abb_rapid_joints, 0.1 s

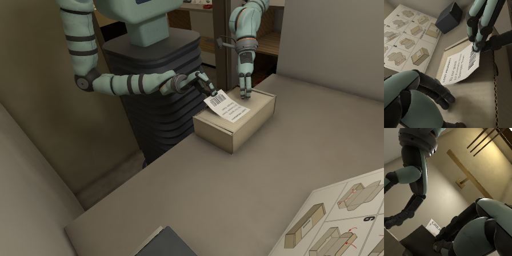R joints -9 17 -38 107 61 51 -85, 413 -138 945, 92 -5 -39, 39 -2 92, 0, tips 13 31 103, 18 38 104, 6 38 103. L joints 57 25 -66 91 59 -61 43, 464 -58 922, 4 -5 -100, -63 78 -6, 30, tips 12 -18 104, 17 -61 105, 4 -61 105. Torso joints 335. Base. Camera 775 -571 1286, -57 52 -63, 74 66 -12
T_ROB_R: MoveAbsJ [-8.5,16.7,-37.6,107.2,60.5,50.7,-85.3], vmax, fine, tool0;
T_ROB_R: g_MoveTo 0.0;
T_ROB_R: Set_thumb [13.3,30.6,103.1];
T_ROB_R: Set_index [17.8,37.5,103.9];
T_ROB_R: Set_middle [6.0,38.4,103.1];
T_ROB_L: MoveAbsJ [57.4,25.2,-66.1,91.1,58.8,-60.6,43.2], vmax, fine, tool0;
T_ROB_L: g_MoveTo 30.0;
T_ROB_L: Set_thumb [11.7,-18.3,104.2];
T_ROB_L: Set_index [17.5,-60.8,105.2];
T_ROB_L: Set_middle [3.7,-61.1,105.5];
Set_torso [335.0];
Set_base [0.0,0.0,0.0];

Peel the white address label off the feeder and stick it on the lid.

T_ROB_R: MoveAbsJ [-10.6,13.3,-33.4,113.4,78.2,41.7,-99.7], vmax, fine, tool0;
T_ROB_R: Set_thumb [16.0,54.2,92.2];
T_ROB_R: Set_index [14.2,19.6,93.1];
T_ROB_R: Set_middle [4.3,33.3,99.8];
T_ROB_L: MoveAbsJ [56.6,24.9,-66.3,90.4,57.5,-59.4,42.7], vmax, fine, tool0;
T_ROB_L: g_MoveTo 30.7;
T_ROB_L: Set_thumb [13.6,-17.5,104.9];
T_ROB_L: Set_index [17.5,-60.6,105.1];
T_ROB_L: Set_middle [3.6,-61.6,105.5];
Set_base [0.1,-0.1,0.0];
